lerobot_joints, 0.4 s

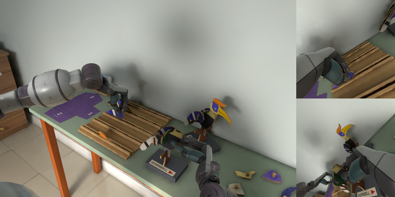R joints 39 31 -4 117 81 -43 57, 696 -135 137, 9 100 -1, 99 -9 -14, 1, tips 22 44 153, 34 64 155, 8 68 155. L joints 84 50 -48 107 43 -77 45, 805 249 67, 4 -3 -100, -100 1 -4, 1, tips 22 -46 152, 33 -67 154, 9 -67 154. Torso joints 348. Base. Camera 115 -422 697, 70 51 -51, 59 -80 1
{"right_j1.pos": 39.2, "right_j2.pos": 30.7, "right_j3.pos": -3.5, "right_j4.pos": 117.4, "right_j5.pos": 80.7, "right_j6.pos": -43.4, "right_j7.pos": 56.9, "right_grip.pos": 1, "right_thumb_x.pos": 21.9, "right_thumb_y.pos": 44.2, "right_thumb_z.pos": 153.2, "right_index_x.pos": 34.3, "right_index_y.pos": 63.7, "right_index_z.pos": 154.5, "right_middle_x.pos": 8.2, "right_middle_y.pos": 67.6, "right_middle_z.pos": 154.7, "left_j1.pos": 84.2, "left_j2.pos": 49.9, "left_j3.pos": -48.4, "left_j4.pos": 107.4, "left_j5.pos": 43.2, "left_j6.pos": -76.7, "left_j7.pos": 44.8, "left_grip.pos": 1, "left_thumb_x.pos": 21.6, "left_thumb_y.pos": -46.0, "left_thumb_z.pos": 152.4, "left_index_x.pos": 32.9, "left_index_y.pos": -67.4, "left_index_z.pos": 154.2, "left_middle_x.pos": 9.1, "left_middle_y.pos": -66.8, "left_middle_z.pos": 154.2, "t1.pos": 347.7, "forward.pos": 0.0, "left.pos": 0.0, "turn_left.pos": 0.0}

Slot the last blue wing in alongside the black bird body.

{"right_j1.pos": 39.3, "right_j2.pos": 30.7, "right_j3.pos": -3.5, "right_j4.pos": 117.5, "right_j5.pos": 80.6, "right_j6.pos": -43.4, "right_j7.pos": 57.1, "right_grip.pos": 0, "right_thumb_x.pos": 25.3, "right_thumb_y.pos": 60.2, "right_thumb_z.pos": 148.2, "right_index_x.pos": 31.1, "right_index_y.pos": 53.7, "right_index_z.pos": 150.7, "right_middle_x.pos": 8.1, "right_middle_y.pos": 61.7, "right_middle_z.pos": 151.3, "left_j1.pos": 87.4, "left_j2.pos": 50.1, "left_j3.pos": -48.1, "left_j4.pos": 108.0, "left_j5.pos": 45.6, "left_j6.pos": -79.5, "left_j7.pos": 44.7, "left_grip.pos": 0, "left_thumb_x.pos": 23.5, "left_thumb_y.pos": -61.2, "left_thumb_z.pos": 147.0, "left_index_x.pos": 31.4, "left_index_y.pos": -59.5, "left_index_z.pos": 151.3, "left_middle_x.pos": 8.2, "left_middle_y.pos": -58.4, "left_middle_z.pos": 150.3, "t1.pos": 346.4, "forward.pos": -0.1, "left.pos": 0.0, "turn_left.pos": 0.0}
